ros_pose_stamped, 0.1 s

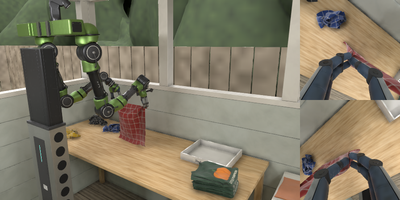R 538 -267 1147, 22 -1 -97, -53 -84 -11, 0, tips 0 -10 146, 12 6 147, -12 6 147. L 539 25 1146, 23 1 -97, 45 -89 10, 0, tips 0 6 146, 12 -5 147, -12 -5 147. Base. Camera -890 -1408 1659, 77 59 -25, 60 -80 -2
right_pose: {position: {x: 0.5380, y: -0.2667, z: 1.1467}, orientation: {x: -0.954, y: 0.279, z: -0.109, w: 0.028}}
right_gripper: {position: 0.0000}
right_thumb: {thumb_x: 0.0000, thumb_y: -0.0103, thumb_z: 0.1456}
right_index: {index_x: 0.0115, index_y: 0.0064, index_z: 0.1466}
right_middle: {middle_x: -0.0115, middle_y: 0.0059, middle_z: 0.1469}
left_pose: {position: {x: 0.5393, y: 0.0254, z: 1.1456}, orientation: {x: 0.964, y: 0.238, z: 0.115, w: 0.025}}
left_gripper: {position: 0.0000}
left_thumb: {thumb_x: 0.0000, thumb_y: 0.0056, thumb_z: 0.1463}
left_index: {index_x: 0.0115, index_y: -0.0050, index_z: 0.1474}
left_middle: {middle_x: -0.0115, middle_y: -0.0048, middle_z: 0.1469}
base: {forward: 0.0000, left: 0.0000, turn_left: 0.000}

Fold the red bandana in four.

right_pose: {position: {x: 0.5701, y: -0.2679, z: 1.1769}, orientation: {x: -0.951, y: 0.278, z: -0.127, w: 0.034}}
right_gripper: {position: 0.0001}
right_thumb: {thumb_x: 0.0000, thumb_y: -0.0004, thumb_z: 0.1417}
right_index: {index_x: 0.0115, index_y: -0.0009, index_z: 0.1437}
right_middle: {middle_x: -0.0115, middle_y: -0.0019, middle_z: 0.1434}
left_pose: {position: {x: 0.5709, y: 0.0256, z: 1.1759}, orientation: {x: 0.962, y: 0.237, z: 0.133, w: 0.029}}
left_thumb: {thumb_x: 0.0000, thumb_y: -0.0065, thumb_z: 0.1407}
left_index: {index_x: 0.0115, index_y: 0.0044, index_z: 0.1435}
left_middle: {middle_x: -0.0115, middle_y: 0.0021, middle_z: 0.1441}
